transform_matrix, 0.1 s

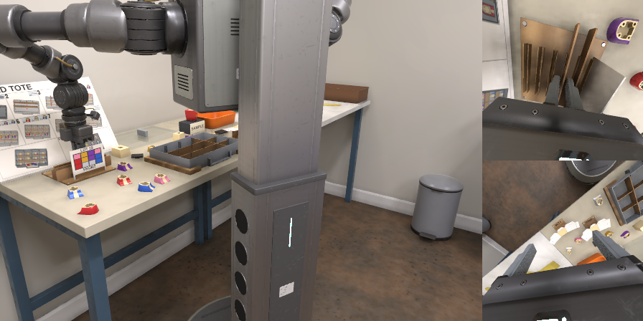R 411 -388 315, 0 0 -100, 0 100 0, 110. L 400 399 39, 0 0 -100, -91 -42 0, 13. Base. Camera -782 494 425, 82 -47 -33, -50 -87 1
right matrix: -1.000 0.000 0.000 0.411 0.000 1.000 0.000 -0.388 0.000 0.000 -1.000 0.315; gripper: 0.110
left matrix: 0.420 -0.908 0.001 0.400 -0.908 -0.420 0.000 0.399 0.000 -0.001 -1.000 0.039; gripper: 0.013
base: 0.000 0.000 0.000

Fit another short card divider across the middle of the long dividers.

right matrix: -1.000 0.000 0.000 0.412 0.000 1.000 0.000 -0.388 0.000 0.000 -1.000 0.315
left gripper: 0.000
